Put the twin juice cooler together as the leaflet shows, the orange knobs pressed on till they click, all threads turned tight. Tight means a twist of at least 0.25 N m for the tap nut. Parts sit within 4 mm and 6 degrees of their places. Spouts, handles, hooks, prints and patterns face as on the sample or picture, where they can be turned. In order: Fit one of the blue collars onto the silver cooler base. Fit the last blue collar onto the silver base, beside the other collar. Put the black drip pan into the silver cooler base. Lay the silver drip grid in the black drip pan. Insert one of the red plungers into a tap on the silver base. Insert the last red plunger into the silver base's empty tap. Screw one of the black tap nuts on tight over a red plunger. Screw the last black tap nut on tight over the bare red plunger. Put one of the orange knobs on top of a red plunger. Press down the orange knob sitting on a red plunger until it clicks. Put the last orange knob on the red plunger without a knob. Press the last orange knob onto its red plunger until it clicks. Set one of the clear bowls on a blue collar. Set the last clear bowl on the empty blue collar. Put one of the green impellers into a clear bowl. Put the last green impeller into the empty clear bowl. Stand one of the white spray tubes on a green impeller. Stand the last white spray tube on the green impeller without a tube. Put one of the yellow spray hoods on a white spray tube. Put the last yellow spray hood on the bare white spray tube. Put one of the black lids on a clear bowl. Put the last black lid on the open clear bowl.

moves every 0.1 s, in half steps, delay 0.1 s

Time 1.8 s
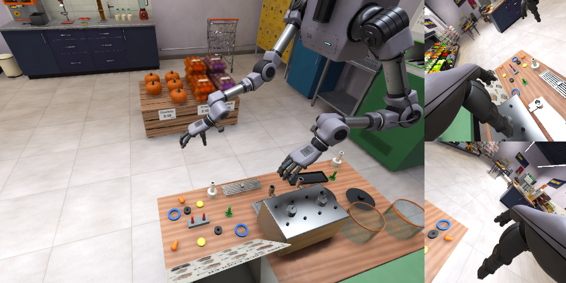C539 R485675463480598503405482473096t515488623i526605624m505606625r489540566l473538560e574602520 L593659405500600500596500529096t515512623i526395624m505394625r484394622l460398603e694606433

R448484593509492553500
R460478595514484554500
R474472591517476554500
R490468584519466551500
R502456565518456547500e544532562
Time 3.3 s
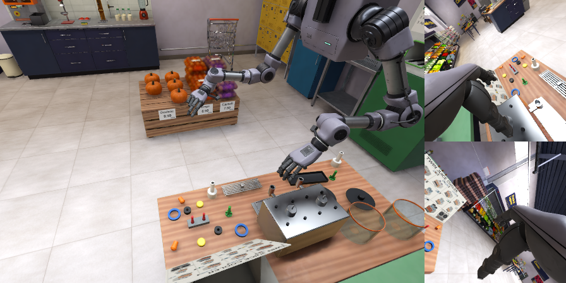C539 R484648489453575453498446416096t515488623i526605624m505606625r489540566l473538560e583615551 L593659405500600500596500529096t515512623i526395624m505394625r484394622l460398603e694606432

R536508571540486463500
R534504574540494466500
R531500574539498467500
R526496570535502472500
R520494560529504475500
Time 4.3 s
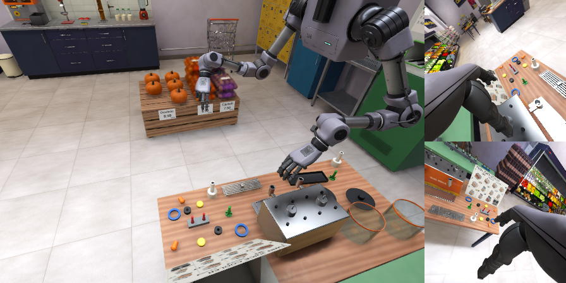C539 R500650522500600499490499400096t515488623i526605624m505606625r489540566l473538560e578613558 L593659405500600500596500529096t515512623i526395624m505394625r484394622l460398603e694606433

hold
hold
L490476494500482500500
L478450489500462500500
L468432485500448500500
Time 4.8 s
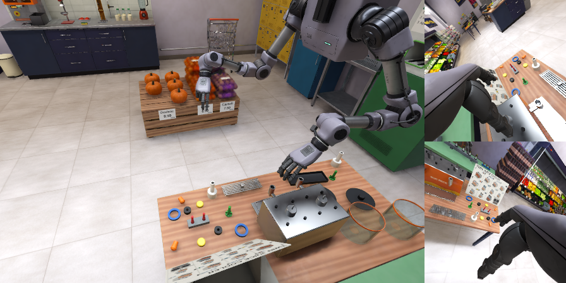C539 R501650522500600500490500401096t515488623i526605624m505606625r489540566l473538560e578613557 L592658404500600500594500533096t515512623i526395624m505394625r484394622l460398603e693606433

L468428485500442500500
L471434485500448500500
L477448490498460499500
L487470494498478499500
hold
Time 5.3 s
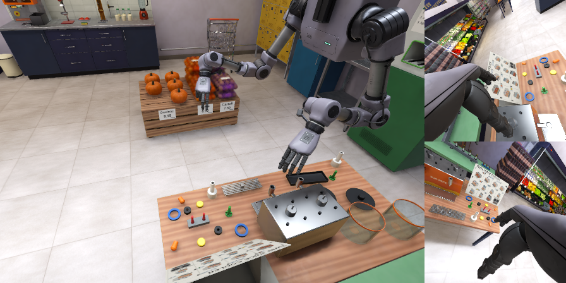C539 R500650522500600500490500401096t515488623i526605624m505606625r489540566l473538560e578613557 L585641401499600500571500570096t515512623i526395624m505394625r484394622l460398603e675617446

hold
hold
hold
B500500503
B500499507
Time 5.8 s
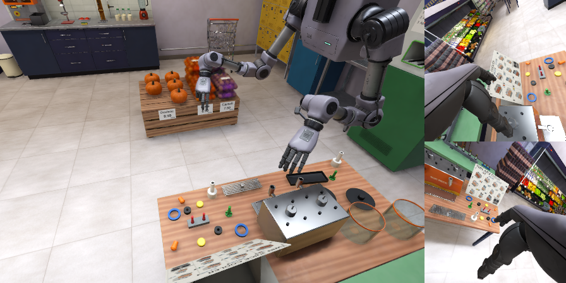C539 R501650522500600500490500401096t515488623i526605624m505606625r489540566l473538560e578613557 L584640401500600500569500573096t515512623i526395624m505394625r484394622l460398603e672618447

B501497513
B501496518
B501496524
B501495529
B502494535
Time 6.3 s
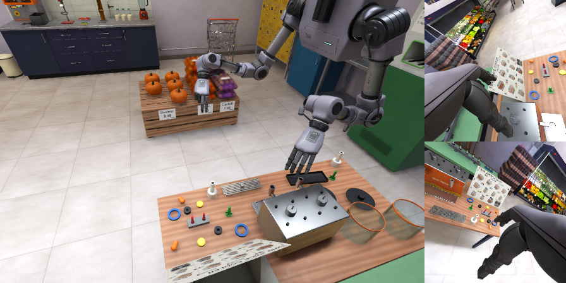C539 R499650514500600500496500400096t515488623i526605624m505606625r489540566l473538560e575613555 L590640399500600500564500577096t515512623i526395624m505394625r484394622l460398603e675618450

B503492540
B503492545
B503491549
B503490554
B503489558
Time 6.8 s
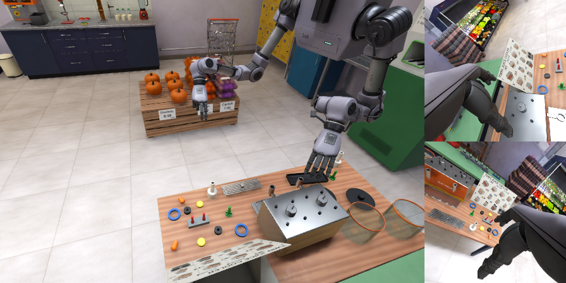C539 R497650495500600500512500401096t515488623i526605624m505606625r489540566l473538560e566613548 L605640395500600500551500586096t515512623i526395624m505394625r484394622l460398603e681618459

B503489562
B504488567
B504488570
B505487574
B505486576
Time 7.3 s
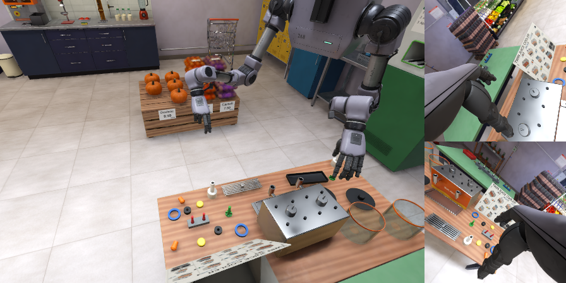C539 R500650467500600500535500406096t515488623i526605624m505606625r489540566l473538560e554613535 L628640395500600500529500596096t515512623i526395624m505394625r484394622l460398603e687618474

B505485578
B505485583
B505486583
B505485584
B505484588
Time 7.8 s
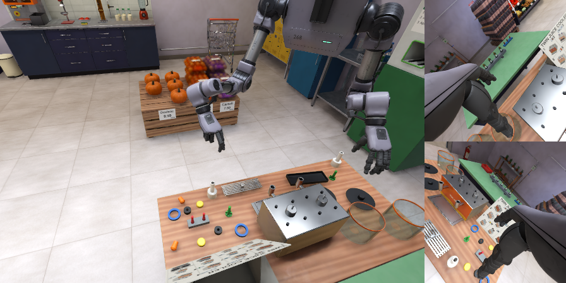C539 R512650433500600500561500421096t515488623i526605624m505606625r489540566l473538560e545613515 L656640402500600500500500600096t515512623i526395624m505394625r484394622l460398603e689618495

B506484588
B506484590
B506484589
B505484589
B506484590
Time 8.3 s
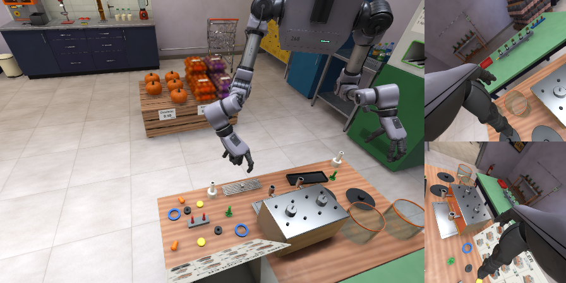C539 R537650403500600500583500444096t515488623i526605624m505606625r489540566l473538560e542613490 L683640420500600500468500595096t515512623i526395624m505394625r484394622l460398603e684618517

B506484588
B506484588
B505485586
B505485585
B505485584
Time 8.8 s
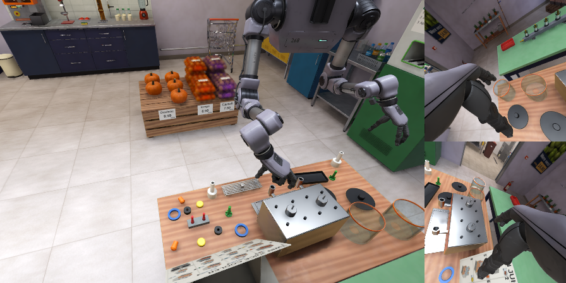C539 R569650382500600500596500473096t515488623i526605624m505606625r489540566l473538560e546613466 L702640444500600500440500580096t515512623i526395624m505394625r484394622l460398603e673618537

B505485582
B505486580
B505486576
B504487572
B504487570
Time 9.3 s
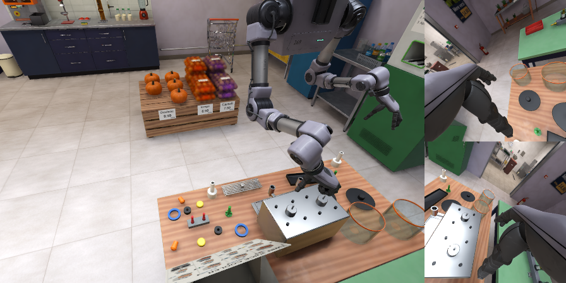C539 R603650372500600500600500502096t515488623i526605624m505606625r489540566l473538560e557613446 L713640470500600500419500559096t515512623i526395624m505394625r484394622l460398603e657618552

B504488567
B504489562
B503490558
B503490554
B503491549
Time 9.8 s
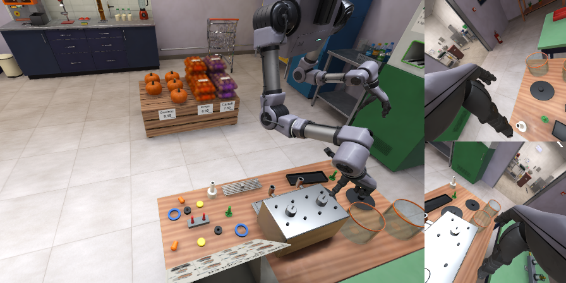C539 R631650372500600500597500525096t515488623i526605624m505606625r489540566l473538560e569613433 L715640493500600500408500539096t515512623i526395624m505394625r484394622l460398603e642618559

B503492544
B502493540
B502494534
B501495529
B501495524
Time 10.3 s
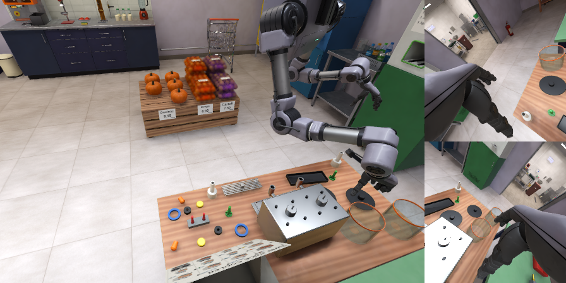C539 R649650376500600500592500539096t515488623i526605624m505606625r489540566l473538560e579613427 L714640507500600500403500525096t515512623i526395624m505394625r484394622l460398603e631618562

B501496518
B501498513
B501499508
hold
hold
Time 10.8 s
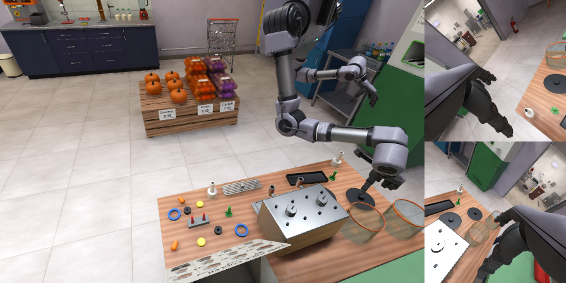C539 R655650377500600500590500544096t515488623i526605624m505606625r489540566l473538560e583613424 L713640512500600500402500520096t515512623i526395624m505394625r484394622l460398603e627618563

hold
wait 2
R500502500 L500502500
R500508500e500508500 L500508500e500508500
R500520500e500520500 L500520500e500522500
R500532500e500534500 L500532500e500534500
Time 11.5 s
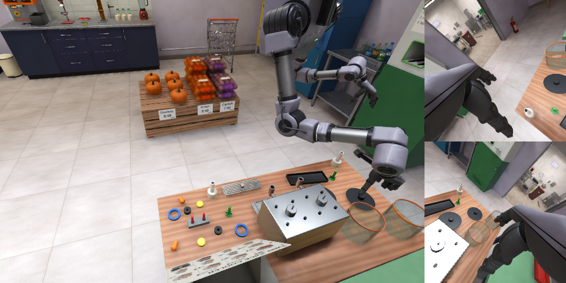C539 R655650377500600500590500544096t515488623i526605624m505606625r489540566l473538560e583614424 L713640512500600500402500520096t515512623i526395624m505394625r484394622l460398603e627618563

R500542500e500540500 L500542500e500540500
R500552500e499544502 L500552500e496542502
R500552500e500542503 L499552502e496542502
R500546500e500542500 L500546500e499542502
R500542500e500544500 L500542500e500544500
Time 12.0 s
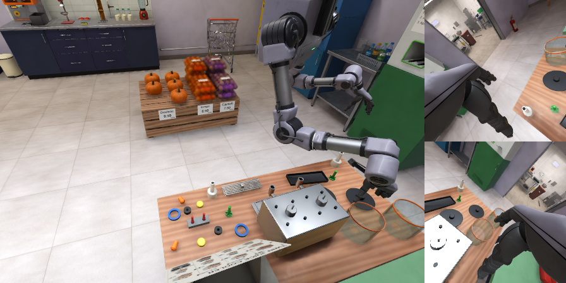C539 R655662377500600500590500544096t515488623i526605624m505606625r489540566l473538560e583624424 L713652512500600500402500520096t515512623i526395624m505394625r484394622l460398603e626628563

R500540500e500544500 L500540500e500544500
R500542500e500544500 L500542500e500544500
R500544500e500544500 L500544500e500544500
R500544500e500544500 L500544500e500544500
R500542500e500544500 L500542500e500542500
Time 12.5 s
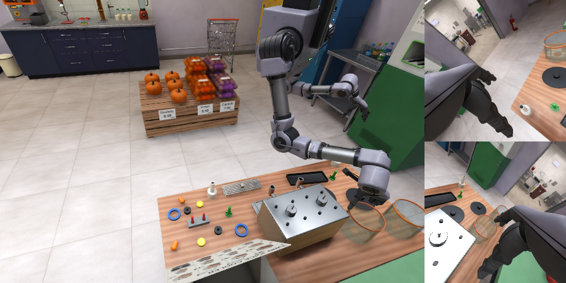C539 R655673377500600500590500544096t515488623i526605624m505606625r489540566l473538560e583635424 L713663512500600500402500520096t515512623i526395624m505394625r484394622l460398603e626640563

R500542500e500544500 L500544500e500544500
R500544500e500544500 L500544500e500544500
R500542500e500542500 L500540500e500542500
R500542500e500542500 L500540500e501542498
R500540500e500542500 L500540500e501542498
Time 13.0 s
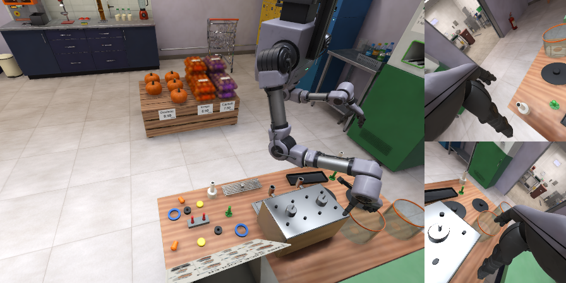C539 R655685377500600500590500544096t515488623i526605624m505606625r489540566l473538560e583647424 L713675512500600500402500520096t515512623i526395624m505394625r484394622l460398603e626651563

R500540500e500542500 L500542500e500542500
R500538500e500542500 L500538500e503544500
R500528500e501540498 L500528500e504542498
R500514500e501524498 L500514500e504526498
hold
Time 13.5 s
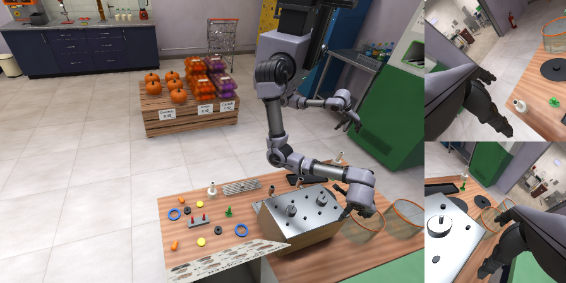C539 R655694377500600500590500544096t515488623i526605624m505606625r489540566l473538560e583658424 L713684512500600500402500520096t515512623i526395624m505394625r484394622l460398603e627662563

hold
hold
L500502500
hold
R498488506500496500500t500503501i500497501m500497500
R495466515500488500500t500505501i500495501m500495500
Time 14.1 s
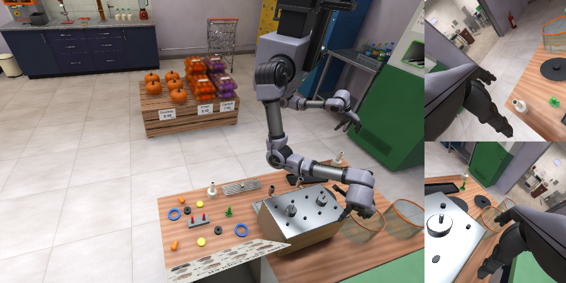C539 R655695377500600500590500544096t515488623i526605624m505606625r489540566l473538560e583659424 L713685512500600500402500520096t515512623i526395624m505394625r484394622l460398603e627663563

R470454511500480500500m500495500
R426456497500474500500t500504501i500495500m500495500
R387466481502472501500t500505501i500498500m500498500
R372480474502472501500t500519503i499492502m500492501r500500498l500500498
R369490471502474501500t500502500i500499500m500499500r500499500l500499500
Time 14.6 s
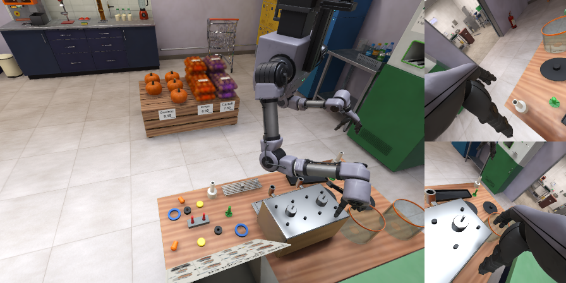C539 R641685378500600499581500559090t515494625i525598625m505600625r489540566l473538560e571658418 L713685512500600500402500520096t515512623i526395624m505394625r484394622l460398603e627663563

R366498471502478501500t500510501i500494501m500494500r500500499l500500499
R363508474503482500500t500491498i500504499m500502500r500500501l500500501
R364516477501486498500i500503499
R368524484500488500500m500503500
R370532488500490500500
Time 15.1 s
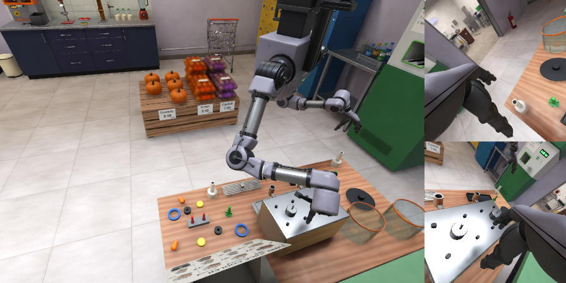C539 R607685371500600500568500573083t515499625i525597626m505597626r489540566l473537559e533642404 L713685512500600500402500520096t515512623i526395624m505394625r484394622l460398603e627663563

R372540492
R375548498
R381558506502504501500
R389568515502508501500
R401580525500514500500
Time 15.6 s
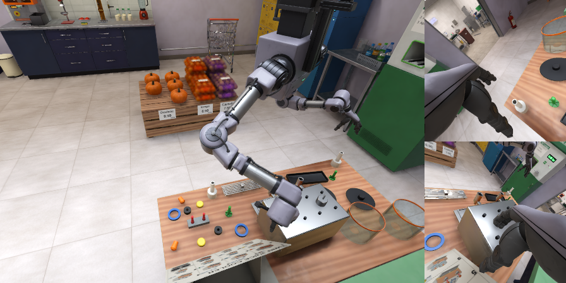C539 R574697369500600500566500575088t515495624i525598625m505598626r489540566l473537559e508614399 L713685512500600500402500520096t515512623i526395624m505394625r484394622l460398603e627663563

R415590537500520500500
R434600551500526500500
R451608563500532500500
R466610566500536500500
R473608561500534500500
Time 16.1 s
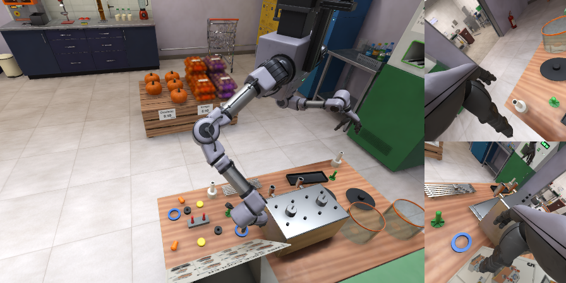C539 R553721380500600500579500561088t515495624i525598625m505598626r489540566l473537559e501617409 L713685512500600500402500520096t515512623i526395624m505394625r484394622l460398603e627663563

R481594547499526502500
R491574526499514502500
R499546507
hold
R498504499
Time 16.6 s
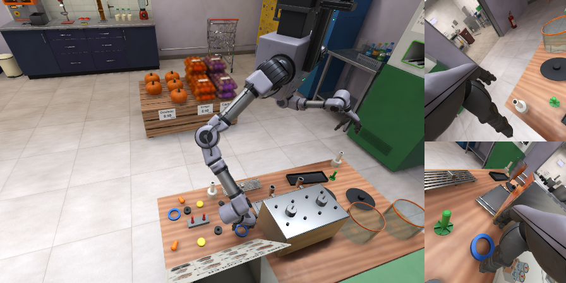C539 R549743390500600500589500545088t515495624i525598625m505598626r489540566l473537559e504635425 L713685512500600500402500520096t515512623i526395624m505394625r484394622l460398603e627663563

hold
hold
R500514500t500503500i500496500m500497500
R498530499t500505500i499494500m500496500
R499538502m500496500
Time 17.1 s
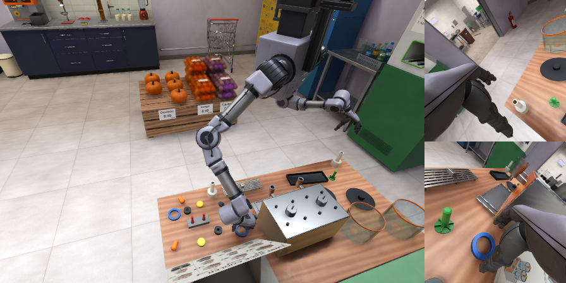C539 R549744390500600500589500545087t515496624i525597625m505598626r489540566l473537559e506637426 L713685512500600500402500520096t515512623i526395624m505394625r484394622l460398603e627663563

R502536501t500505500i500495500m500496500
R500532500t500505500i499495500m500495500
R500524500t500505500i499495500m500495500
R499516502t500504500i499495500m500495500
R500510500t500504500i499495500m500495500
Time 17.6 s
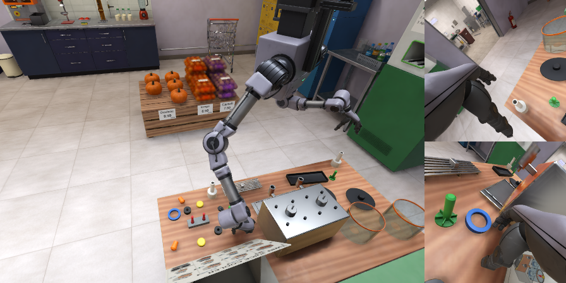C539 R549753390500600500589500545070t515504624i524588625m505590626r489540566l473537559e513644427 L713685512500600500402500520096t515512623i526395624m505394625r484394622l460398603e627663563

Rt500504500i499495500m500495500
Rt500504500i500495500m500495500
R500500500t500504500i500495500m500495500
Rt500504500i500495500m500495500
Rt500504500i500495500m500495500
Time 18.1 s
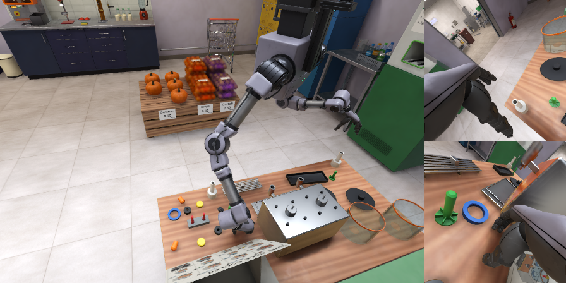C539 R549754390500600500589500545057t515509624i524581625m505583626r489540566l473537559e514645427 L713685512500600500402500520096t515512623i526395624m505394625r484394622l460398603e627663563

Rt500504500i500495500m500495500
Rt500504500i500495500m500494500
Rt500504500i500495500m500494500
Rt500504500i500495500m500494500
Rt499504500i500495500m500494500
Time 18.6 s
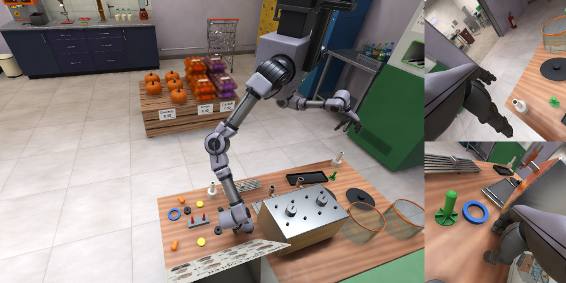C539 R549754390500600500589500545044t516515624i523573625m505575626r489540566l473537559e514645427 L713685512500600500402500520096t515512623i526395624m505394625r484394622l460398603e627663563

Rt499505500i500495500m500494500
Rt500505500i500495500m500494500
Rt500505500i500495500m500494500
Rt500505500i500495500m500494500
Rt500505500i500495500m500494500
